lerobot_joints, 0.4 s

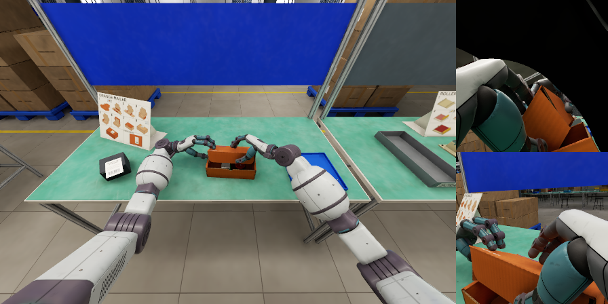R joints 38 32 -27 106 62 -41 17, 710 -44 147, 10 70 -71, 90 24 36, 64, tips 23 15 154, 30 99 154, 5 99 154. L joints 52 14 -8 55 117 -95 -85, 736 95 129, -10 -90 -42, -4 43 -90, 54, tips 21 -21 153, 29 -97 155, 6 -94 154. Torso joints 515. Base. Head 0 45. Camera 171 0 690, 71 0 -71, 0 -100 0
{"right_j1.pos": 38.1, "right_j2.pos": 31.8, "right_j3.pos": -26.7, "right_j4.pos": 105.6, "right_j5.pos": 61.9, "right_j6.pos": -41.1, "right_j7.pos": 16.6, "right_grip.pos": 54, "right_thumb_x.pos": 22.9, "right_thumb_y.pos": 15.0, "right_thumb_z.pos": 153.6, "right_index_x.pos": 29.8, "right_index_y.pos": 99.1, "right_index_z.pos": 154.4, "right_middle_x.pos": 5.4, "right_middle_y.pos": 99.3, "right_middle_z.pos": 154.4, "left_j1.pos": 52.2, "left_j2.pos": 13.7, "left_j3.pos": -7.7, "left_j4.pos": 55.3, "left_j5.pos": 117.4, "left_j6.pos": -95.1, "left_j7.pos": -85.3, "left_grip.pos": 46, "left_thumb_x.pos": 21.4, "left_thumb_y.pos": -20.8, "left_thumb_z.pos": 152.7, "left_index_x.pos": 29.3, "left_index_y.pos": -97.0, "left_index_z.pos": 154.7, "left_middle_x.pos": 5.7, "left_middle_y.pos": -94.0, "left_middle_z.pos": 153.9, "t1.pos": 515.1, "forward.pos": 0.0, "left.pos": 0.0, "turn_left.pos": 0.0, "pan.pos": -0.1, "tilt.pos": 45.0}

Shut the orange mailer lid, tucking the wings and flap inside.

{"right_j1.pos": 40.0, "right_j2.pos": 32.2, "right_j3.pos": -28.5, "right_j4.pos": 102.9, "right_j5.pos": 66.0, "right_j6.pos": -42.8, "right_j7.pos": 12.4, "right_grip.pos": 51, "right_thumb_x.pos": 20.0, "right_thumb_y.pos": 18.6, "right_thumb_z.pos": 152.5, "right_index_x.pos": 29.8, "right_index_y.pos": 98.6, "right_index_z.pos": 154.4, "right_middle_x.pos": 5.4, "right_middle_y.pos": 99.0, "right_middle_z.pos": 154.4, "left_j1.pos": 52.3, "left_j2.pos": 13.6, "left_j3.pos": -7.7, "left_j4.pos": 54.9, "left_j5.pos": 117.5, "left_j6.pos": -95.2, "left_j7.pos": -85.6, "left_grip.pos": 46, "left_thumb_x.pos": 20.8, "left_thumb_y.pos": -19.6, "left_thumb_z.pos": 152.8, "left_index_x.pos": 29.5, "left_index_y.pos": -94.7, "left_index_z.pos": 154.5, "left_middle_x.pos": 5.7, "left_middle_y.pos": -94.2, "left_middle_z.pos": 154.0, "t1.pos": 514.8, "forward.pos": 0.1, "left.pos": 0.1, "turn_left.pos": 0.0, "pan.pos": -0.2, "tilt.pos": 45.0}
